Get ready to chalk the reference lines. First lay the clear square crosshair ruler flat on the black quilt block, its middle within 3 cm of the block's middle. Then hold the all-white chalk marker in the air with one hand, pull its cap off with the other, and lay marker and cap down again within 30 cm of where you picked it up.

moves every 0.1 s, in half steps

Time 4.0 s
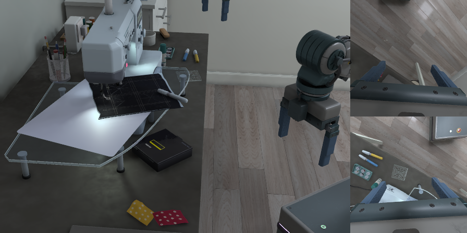C532 R542642654500600500551500414110e585526706 L573642446500600500551500414110e649613489

R504496501 L504498499
R503502505499502502500
R501514514494504508500
R496532524489506513500
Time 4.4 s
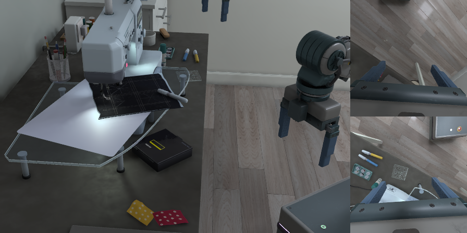C532 R542643654498600499550500413110e587528707 L573643445500600500551500414110e649613489

R489550530482508519500e585636578
R481566533479512524500
R476578535480514526500 L502496501
R469584534482516527500
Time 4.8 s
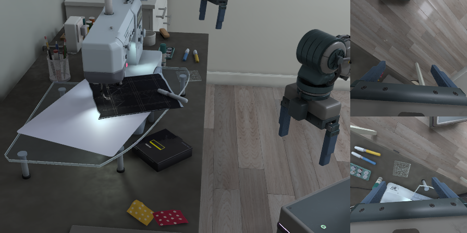C532 R538654660487598489545496411110e599547718 L574642446500600500551500414110e649612489

R465590525484518529500
R461598518486520528500
R457606511488522528500
R451614504492524527500
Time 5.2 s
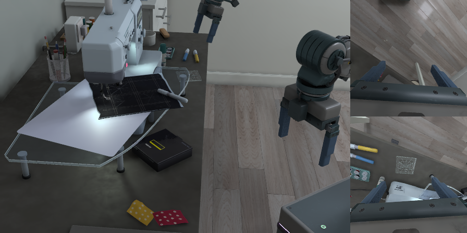C532 R532669663471594484536495407110e614576721 L574642446500600500551500414110e649612489

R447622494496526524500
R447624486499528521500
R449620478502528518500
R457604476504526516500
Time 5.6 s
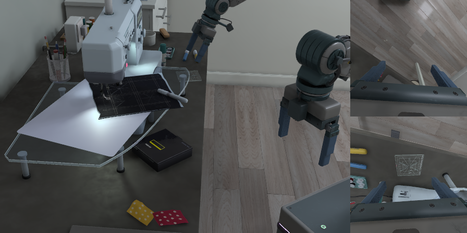C532 R524688662460591488523497403110e624606707 L573642446500600500551500414110e649612489

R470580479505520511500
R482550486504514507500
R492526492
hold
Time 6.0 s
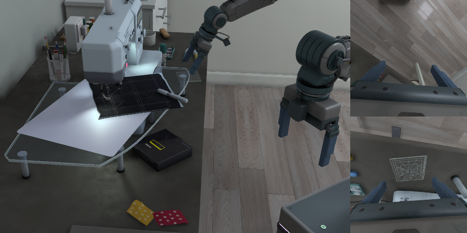C532 R520697660455589492516500401110e625618696 L573642446500600500551500414110e649612489

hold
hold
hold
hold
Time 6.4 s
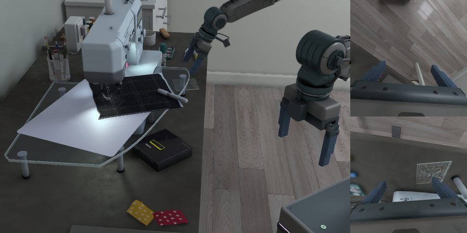C532 R520697659455589493515500401110e625619695 L573642446500600500551500414110e649612489

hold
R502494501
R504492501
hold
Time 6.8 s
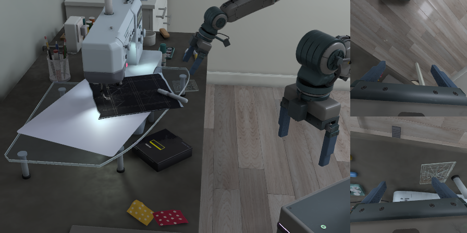C532 R520697660455589493515500401110e625619695 L573642446500600500551500414110e649612489

hold
hold
hold
R502500485
R502504467
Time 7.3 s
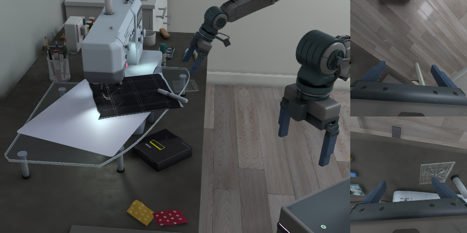C532 R520697659455589493515500401110e625619696 L573642446500600500551500414110e649612489

R504514433
R504522408
R506530398502502501500
R504534406
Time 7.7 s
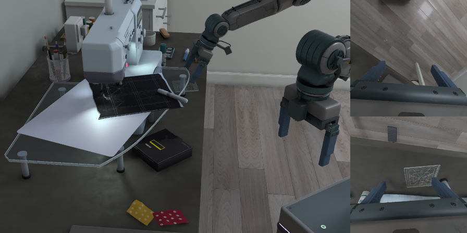C532 R521701646455589493515500401110e626626686 L573642446500600500551500414110e649612489

R505534435
R504532464
R503522487500500500500
hold
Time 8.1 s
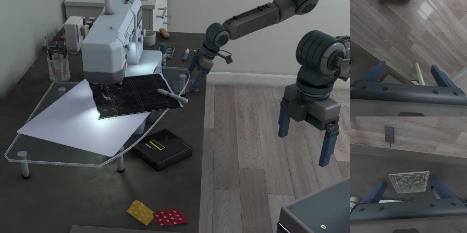C532 R521705640455589494515501401109e627632677 L573642446500600500551500414110e649612489

hold
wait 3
R502500500502500500460
R502498500502500500460
R502498500502500500460
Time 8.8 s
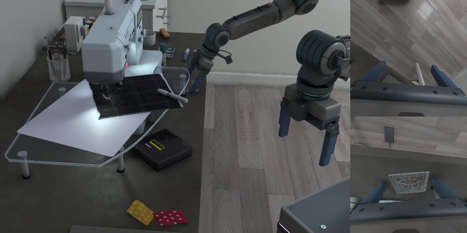C532 R521705640455589494515500401109e626632677 L574642446500600500551500414110e649612489

hold
R502498501500500500467
hold
hold
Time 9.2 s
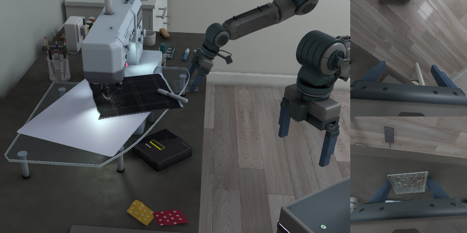C532 R521705640455589494515500401086e626632677 L573642445500600500551500414110e649612489

hold
hold
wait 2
R502486510
R502474524
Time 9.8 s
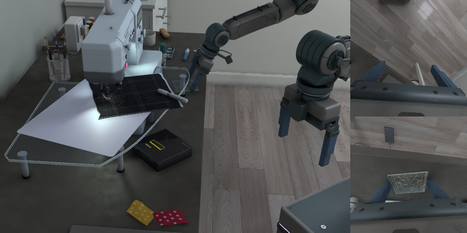C532 R521705640455589494515500401086e627632677 L573642446500600500551500414110e649612489

R504456557
R507438581
R508408572500504500500
R505382546500506500500
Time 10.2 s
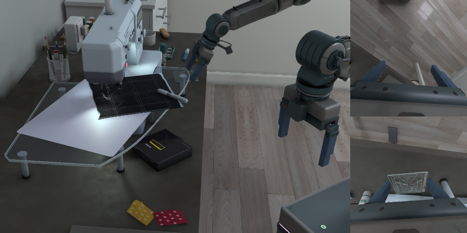C532 R521698650455589494514500401086e626625689 L573642446500600500551500414110e649612489

R496364507500510500500
R485364473500510500500
R468384436500512500500
R452412407500512500500
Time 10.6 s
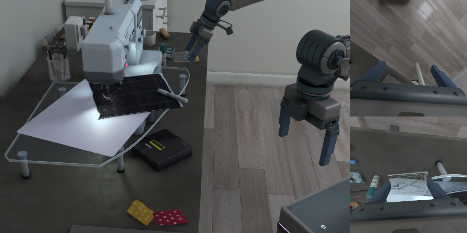C532 R519678649455589496509500400086e622617697 L574642446500600500551500414110e649612489

R441446387500512500500
R434468374500510502500
R431484369500508502500
R430492365500508502500
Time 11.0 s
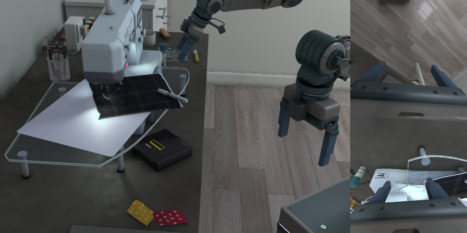C532 R510672631455589499503500400086e614627676 L573642446500600500550500414110e649612490

R431494362500508500500
R431496362500508500500
R431496362500508500500
R432498364500508500500
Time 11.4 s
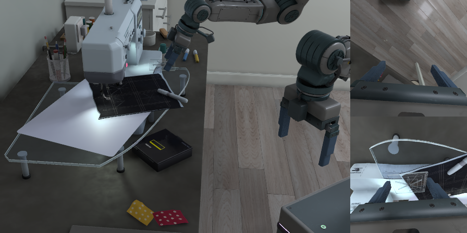C532 R498672611455589501499500400086e605632649 L573642446500600500551500414110e649612490

R430498367500508502500
R429502371500508502500
R426514384500508502500
R427526403
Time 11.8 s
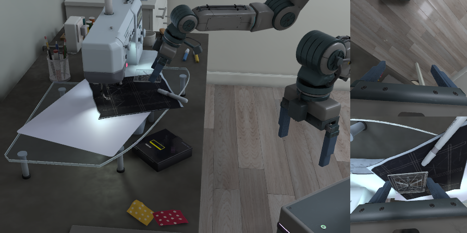C532 R487673591455589503494500400086e595628626 L573642445500600500551500414110e649613490

R430538427
R438542449
R458540471
R476532487
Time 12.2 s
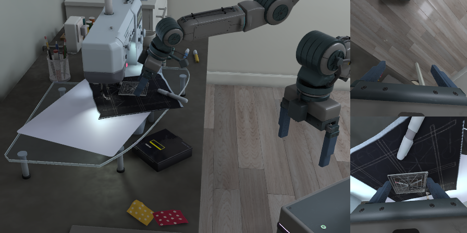C532 R477680581455589504493501400086e585618613 L573643445500600500551500414110e649613490

R493522496
hold
hold
hold
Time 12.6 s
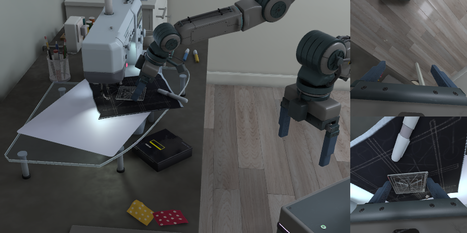C532 R475683580454589503493500400086e583616612 L574642446500600500551500414110e649613490

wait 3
R504498501500500500513
hold
hold
R502498501
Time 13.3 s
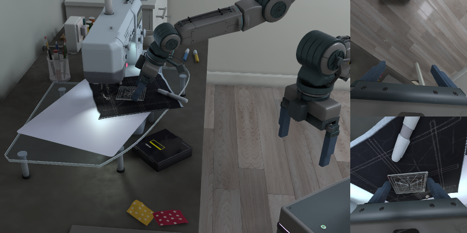C532 R475683580454589504493500400098e584616612 L574642445500600500551500414110e649613490

hold
hold
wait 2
R506482501 L495500514505500503500
R515468501500502498496 L486502528510498508495
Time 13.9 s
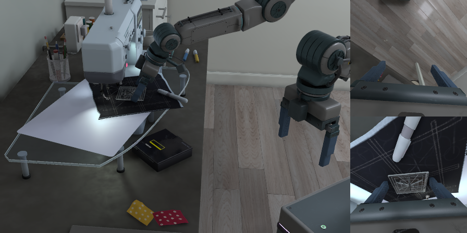C532 R475682580454589503493500400099e584616612 L573642446500600500551500414110e649613490

R529458501499510494500 L473508556522498513500
R542456502495520489488 L461510577530496520491
R549466500494528483500 L454512596537496524500
R554480501492534477479 L449512603540494527489
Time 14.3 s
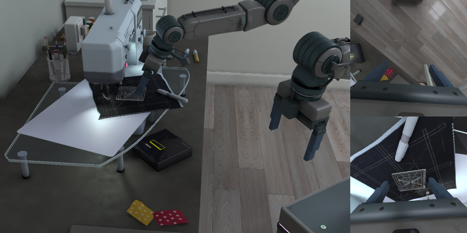C532 R480677581459591505485499401087e586619613 L568644456492599513551516416101e649614492

R554490501492538475500 L446512608542494527500
R554496501492540475491 L444512608544494526496
R552498502492540475500 L444512608544496528500
R552498502492540475493 L446510608542494529497
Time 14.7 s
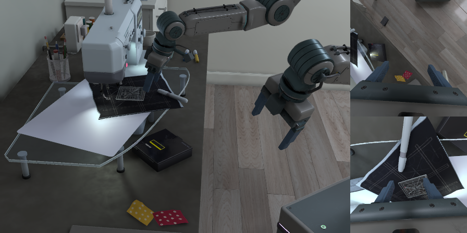C532 R488676581472596508465498406069e587619613 L559647472478591534550541423094e649616496

R549498500492536477500 L449510603540494527500
R546496501493534479500 L455508593537496524500
R537496501494526483500 L464504573530496520500
R527496502495520487500 L476502551522498513500
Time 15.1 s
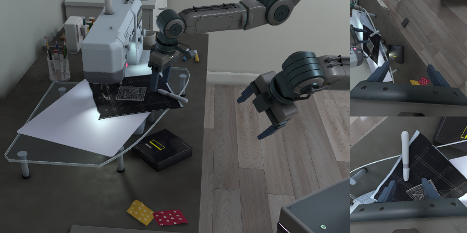C532 R495676581485599508449499414062e587619613 L552648487465579550545561435091e650619501

L487500530
R510496500499506496497 L494498516
hold
hold
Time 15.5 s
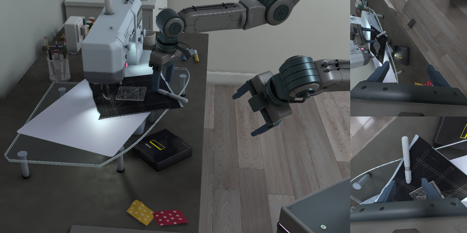C532 R497676581489599508444500417062e586619613 L550649490463575554543566438091e650619502

L502496500500500502500
hold
hold
hold
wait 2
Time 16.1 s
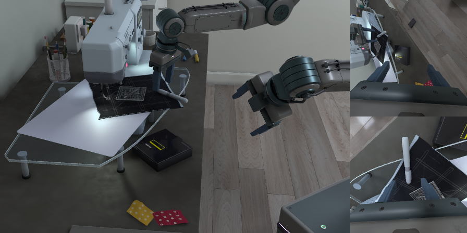C532 R497676581489599508444500417059e586619613 L549649490462575554543566438091e650620502

L504496501
L506496501
hold
hold
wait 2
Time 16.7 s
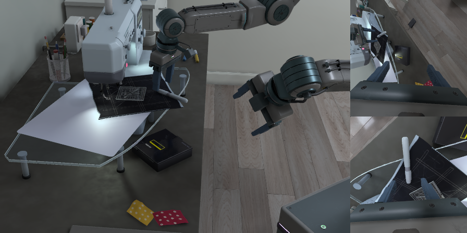C532 R497676581489599508444500417059e586619613 L550649490462575554543566438091e651620502

R502512500500500500487
R502526500500500502476
R502536501
R502536501
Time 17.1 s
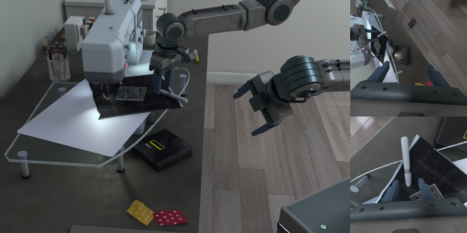C532 R497680581488599508444500417037e586619613 L550649490462575554543566438091e651620502

R502526501
hold
hold
R504498501500500500464
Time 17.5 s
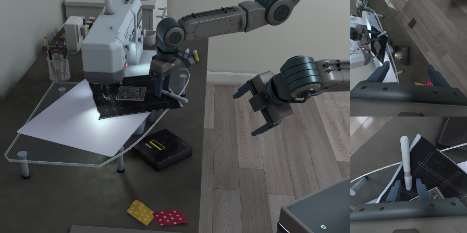C532 R497683581488599508444500417025e586619612 L550649490462575554543566438091e651620502

hold
hold
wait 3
R502484500 L495498514505498503497
R502468500 L487500530512498507500
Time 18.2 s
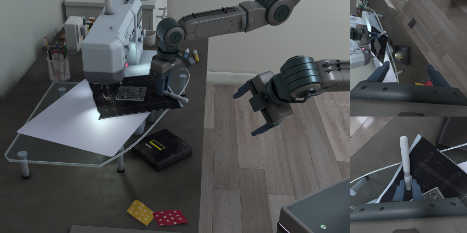C532 R497683581488599508444500417014e587619612 L550649491462575554543566439091e651620502

R505438495498502499500 L471502559524496515500
R511416485495506497500 L460504580532496521500
R521412462490514492500 L450506597539496525486
R534422436486522487500 L446508606542494527482
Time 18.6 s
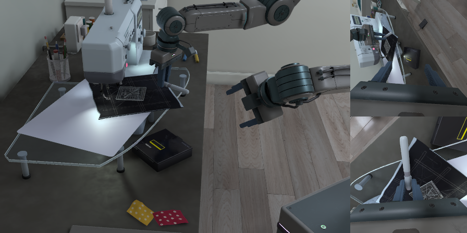C532 R498673579490599506442499418014e587619613 L544650501455563563537578449076e651621506

R543440415482528484500 L444508608544494528500
R548454404481532482500 L444508607544494528500
R551462399479534482500 L440508609544494528500
R552464401479534482500 L438508610540494527495
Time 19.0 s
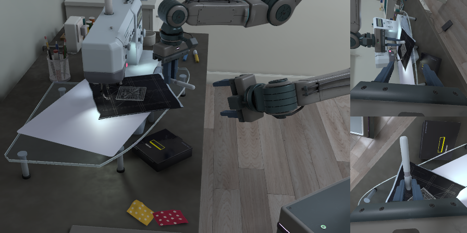C532 R504665565498600497430497429014e587617607 L535651517446539574526592470070e649621512

R551468407482528486500 L439510606531494519500
R548472418487522489500 L443514594520496514493
R540478437 L453514576
R532482455 L466510554
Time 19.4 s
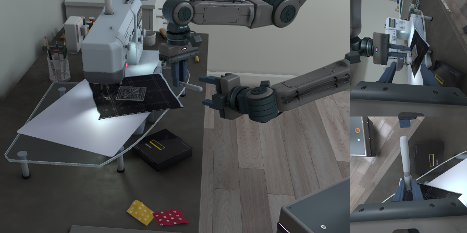C532 R511661552504599489421497439014e589617601 L525654533441524577518597484058e641615516

R520488472498502499500 L481504531
L494500516
hold
hold
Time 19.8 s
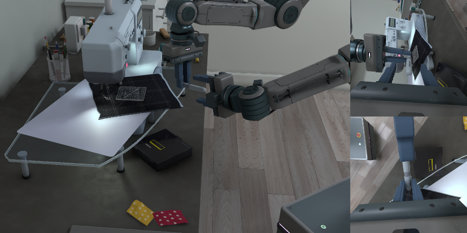C532 R513660549505599488420497440014e590617599 L523655537441523577517597484058e638611516

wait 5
L504494501
hold
hold
hold
L506496501500500500460
